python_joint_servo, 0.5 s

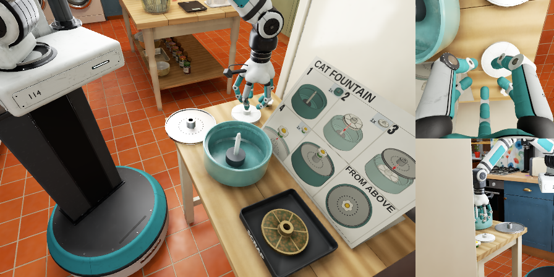R joints -43 49 82 0 49 -46, 514 427 104, 0 0 -100, 0 100 0, 50, tips 0 -33 147, 31 -10 146, 19 26 147, -19 27 147, -31 -10 146. Torso joints 725. Base. Camera 761 -185 573, -40 58 -71, 81 58 2
arm.servo_j([-0.755, 0.852, 1.438, -0.003, 0.850, -0.811])
arm.gripper.move(0.050)
arm.move_thumb(0.000, -0.033, 0.147)
arm.move_index(0.031, -0.010, 0.146)
arm.move_middle(0.019, 0.026, 0.147)
arm.move_ring(-0.019, 0.027, 0.147)
arm.move_little(-0.031, -0.010, 0.146)
torso.move(0.725)
base.move(0.000, 0.000, 0.000)

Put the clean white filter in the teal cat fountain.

arm.servo_j([-0.828, 0.944, 1.403, 0.004, 0.792, -0.743])
arm.move_thumb(0.000, -0.033, 0.146)
arm.move_index(0.031, -0.010, 0.147)
arm.move_middle(0.019, 0.027, 0.147)
arm.move_little(-0.031, -0.010, 0.147)
base.move(0.000, 0.000, 0.001)
